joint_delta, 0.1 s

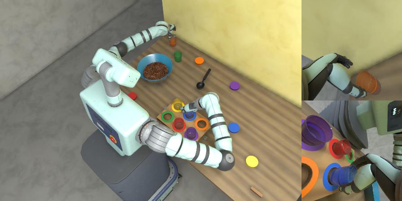R joints 37 59 -33 121 128 -92 -62, 357 -148 79, 25 27 -93, -73 69 0, 46, tips 13 8 105, 18 67 106, 3 67 105. L joints 68 41 -44 55 49 -71 71, 732 319 99, 16 7 -99, -92 -36 -17, 70, tips 12 2 104, 18 -80 105, 3 -81 105. Torso joints 239. Base. Camera -177 -607 1292, 30 46 -83, 70 -70 -13

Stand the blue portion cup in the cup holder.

R483488493489478504482485t500504500i500497500m500499500 L500500500500500500500499t500500500i500500500m500500500 B500500500
